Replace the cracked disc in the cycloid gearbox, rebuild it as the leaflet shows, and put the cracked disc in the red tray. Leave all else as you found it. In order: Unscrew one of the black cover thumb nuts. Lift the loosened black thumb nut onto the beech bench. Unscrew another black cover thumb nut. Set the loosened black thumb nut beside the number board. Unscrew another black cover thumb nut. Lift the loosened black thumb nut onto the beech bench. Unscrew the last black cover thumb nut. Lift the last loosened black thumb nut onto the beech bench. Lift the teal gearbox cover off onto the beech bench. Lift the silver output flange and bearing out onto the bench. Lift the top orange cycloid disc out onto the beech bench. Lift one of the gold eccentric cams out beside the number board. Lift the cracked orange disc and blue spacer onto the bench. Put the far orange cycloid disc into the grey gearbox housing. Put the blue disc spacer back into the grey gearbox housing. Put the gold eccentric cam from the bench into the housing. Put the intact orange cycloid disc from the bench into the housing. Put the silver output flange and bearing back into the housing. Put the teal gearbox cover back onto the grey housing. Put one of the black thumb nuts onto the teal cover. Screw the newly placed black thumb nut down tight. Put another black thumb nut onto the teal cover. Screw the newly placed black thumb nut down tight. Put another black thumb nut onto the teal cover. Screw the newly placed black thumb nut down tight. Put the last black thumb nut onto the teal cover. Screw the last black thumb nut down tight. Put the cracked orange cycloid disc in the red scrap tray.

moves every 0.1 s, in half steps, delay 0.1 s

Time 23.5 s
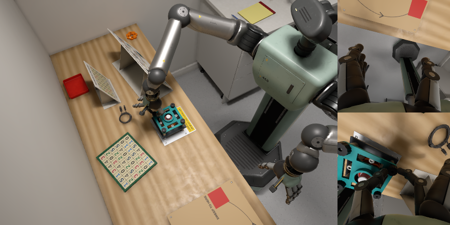C559 R473771419495600503411494545019t500478645i523604628m500515647r477604628e509670478 L595732317500600500440500580126t500576645i523426647m500426647r477426647e669650313

R504498500498496500500
hold
hold
Rt500501501m500498500
R504498500500510500500t500501500m500499500
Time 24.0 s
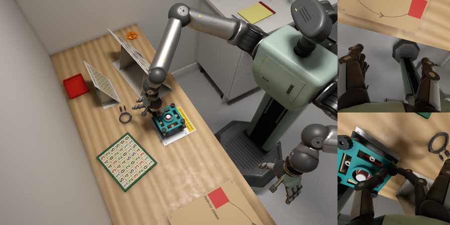C559 R473771419495600502408494540019t500478645i523604628m500515647r477604628e510670479 L595732317500600500440500580126t500576645i523426647m500426647r477426647e669650313

R504496500500550500500t500500499m500499500
R502496502500592500500t500499499m500499499
R502494502500612498500m500499499
R504494502500618498500t500498500m500500499
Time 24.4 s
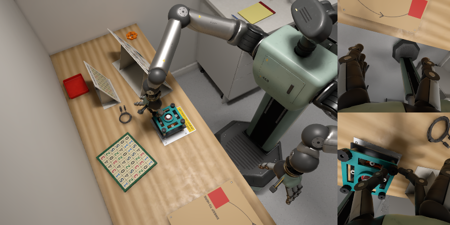C559 R473770419496600504428494569022t500477644i523604628m500517648r477604628e509672478 L595732317500600500440500580126t500576645i523426647m500426647r477426647e669650313

R504496502502618500500t500497500m500502499
R504496502502618500500t500493500m500508499
R504498502500618500500i500499501m500509499r500499501e497508492
R504498502500616500500t500496501m500507500e500498496
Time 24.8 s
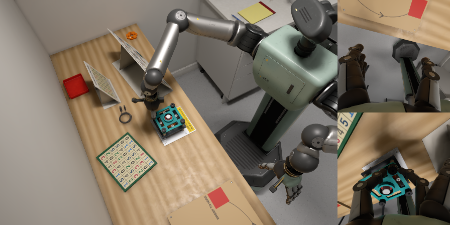C559 R474770420500600506507494600028t500474644i523604628m500519647r477604628e507677478 L595732317500600500440500580126t500576645i523426647m500426647r477426647e669650313

R504496500500614500500t500499500e500498496
R504498500500618500500t500501500e498504498
R502498500500616500500t500502500
R502500498500614500500e497510506
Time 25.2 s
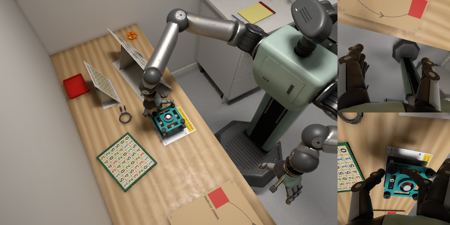C559 R474770420504600503581495558038t500470645i523603629m500526647r477603629e507676478 L595732317500600500440500580126t500576645i523426647m500426647r477426647e669650313

R502500500500616498500e499504506
R502496500500618498500
R502496500500616500500
R502498500502618500500e499504508
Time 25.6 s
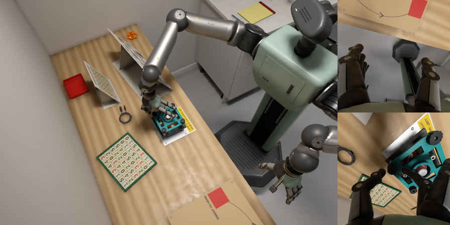C559 R474770419505600499597495476036t500472645i523603629m500526647r477603629e507678482 L595732317500600500440500580126t500576645i523426647m500426647r477426647e669650313

R500500500502616500500
R500498498500616500500e499508510
R502500502500616500500e499504506
R500496502500616500500e502496504
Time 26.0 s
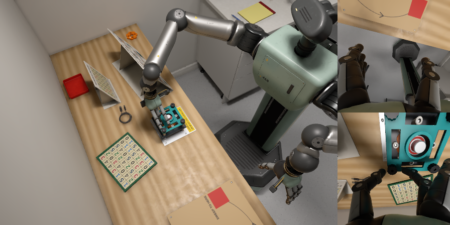C559 R474770419502600496543496410036t500472645i523603629m500526647r477603629e507680485 L595732317500600500440500580126t500576645i523426647m500426647r477426647e669650313

R500498500500614500500
R500500502500614500500e500500498
R500502502500618500500
R500500500500618500500e501492490
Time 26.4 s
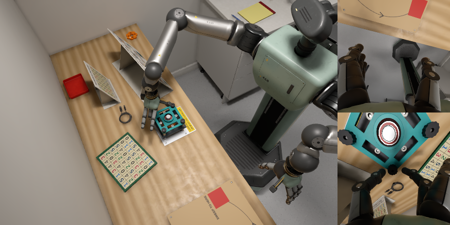C559 R473770419498600496460496409036t500472645i523603629m500526647r477603629e507680486 L595732317500600500440500580126t500576645i523426647m500426647r477426647e669650313

R502504502500616500500
R502502502500608500500e497504488
R502504504500568500500
R502498502500526500500
